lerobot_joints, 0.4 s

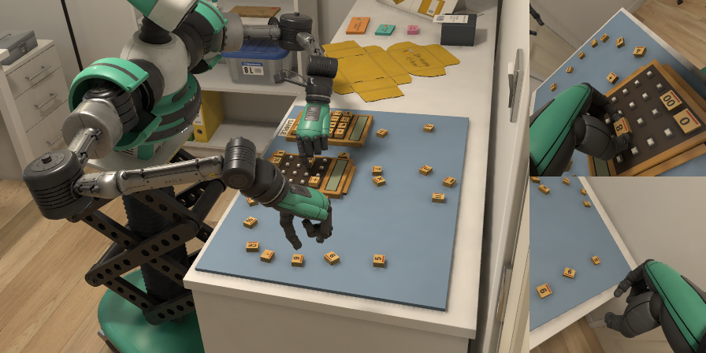R joints 109 82 -86 94 106 -64 -24, 550 -396 152, 1 0 -100, 83 55 1, 15, tips 14 26 125, 15 68 125, 7 44 74, -10 40 66, -21 39 59. L joints 87 45 -77 114 94 -65 -25, 434 19 53, -1 5 -100, 1 100 5, 10, tips 15 -30 124, 15 -65 125, 6 -45 63, -10 -43 56, -22 -41 51. Torso joints 156. Base. Camera 803 -1206 844, -31 78 -55, 95 31 -9
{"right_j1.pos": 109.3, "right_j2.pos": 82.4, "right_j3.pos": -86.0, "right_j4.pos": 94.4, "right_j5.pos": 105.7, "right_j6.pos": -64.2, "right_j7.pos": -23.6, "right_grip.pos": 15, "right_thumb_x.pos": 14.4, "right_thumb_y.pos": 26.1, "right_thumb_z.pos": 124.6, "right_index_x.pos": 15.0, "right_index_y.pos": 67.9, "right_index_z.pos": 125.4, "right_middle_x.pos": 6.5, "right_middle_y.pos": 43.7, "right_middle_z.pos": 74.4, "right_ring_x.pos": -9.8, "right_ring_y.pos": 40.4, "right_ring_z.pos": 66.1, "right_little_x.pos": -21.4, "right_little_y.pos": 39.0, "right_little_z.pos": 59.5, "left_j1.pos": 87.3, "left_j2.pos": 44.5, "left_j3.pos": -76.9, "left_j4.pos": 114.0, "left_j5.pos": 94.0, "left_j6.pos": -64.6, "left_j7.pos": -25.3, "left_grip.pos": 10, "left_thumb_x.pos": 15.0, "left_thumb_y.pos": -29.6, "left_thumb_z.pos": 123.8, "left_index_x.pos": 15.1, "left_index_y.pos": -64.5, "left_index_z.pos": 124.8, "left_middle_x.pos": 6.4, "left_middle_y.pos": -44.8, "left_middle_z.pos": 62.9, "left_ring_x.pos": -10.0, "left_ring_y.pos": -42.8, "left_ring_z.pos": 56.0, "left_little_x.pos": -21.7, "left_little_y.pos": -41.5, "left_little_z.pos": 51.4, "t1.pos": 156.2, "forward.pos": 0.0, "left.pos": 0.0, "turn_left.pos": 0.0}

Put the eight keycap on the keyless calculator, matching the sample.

{"right_j1.pos": 109.3, "right_j2.pos": 82.4, "right_j3.pos": -86.0, "right_j4.pos": 94.4, "right_j5.pos": 105.7, "right_j6.pos": -64.2, "right_j7.pos": -23.6, "right_grip.pos": 15, "right_thumb_x.pos": 14.6, "right_thumb_y.pos": 26.7, "right_thumb_z.pos": 124.6, "right_index_x.pos": 14.6, "right_index_y.pos": 68.4, "right_index_z.pos": 125.7, "right_middle_x.pos": 6.5, "right_middle_y.pos": 43.7, "right_middle_z.pos": 74.4, "right_ring_x.pos": -9.9, "right_ring_y.pos": 40.1, "right_ring_z.pos": 65.4, "right_little_x.pos": -21.3, "right_little_y.pos": 39.1, "right_little_z.pos": 59.6, "left_j1.pos": 86.4, "left_j2.pos": 44.3, "left_j3.pos": -77.3, "left_j4.pos": 113.4, "left_j5.pos": 93.3, "left_j6.pos": -63.9, "left_j7.pos": -26.0, "left_grip.pos": 9, "left_thumb_x.pos": 15.0, "left_thumb_y.pos": -28.6, "left_thumb_z.pos": 123.9, "left_index_x.pos": 15.1, "left_index_y.pos": -65.6, "left_index_z.pos": 124.8, "left_middle_x.pos": 6.4, "left_middle_y.pos": -44.9, "left_middle_z.pos": 62.9, "left_ring_x.pos": -10.1, "left_ring_y.pos": -43.1, "left_ring_z.pos": 55.8, "left_little_x.pos": -21.0, "left_little_y.pos": -40.6, "left_little_z.pos": 52.2, "t1.pos": 156.2, "forward.pos": 0.0, "left.pos": 0.0, "turn_left.pos": 0.0}
